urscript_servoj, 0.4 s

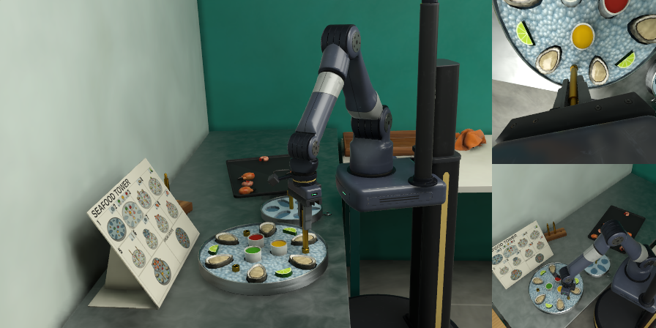R joints -51 43 88 0 48 34, 356 360 118, 1 1 -100, 30 -95 0, 15. Torso joints 543. Base. Camera 587 1719 761, -6 -95 -32, -99 8 -7
servoj([-0.8840, 0.7514, 1.5329, -0.0079, 0.8421, 0.5850])
rq_move(220)
set_torso([0.543])
set_base([0.000, 0.000, 0.0000])

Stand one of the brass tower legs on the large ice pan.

servoj([-0.8807, 0.7590, 1.5307, -0.0002, 0.8419, 0.5771])
rq_move(237)
set_base([0.000, 0.000, 0.0005])
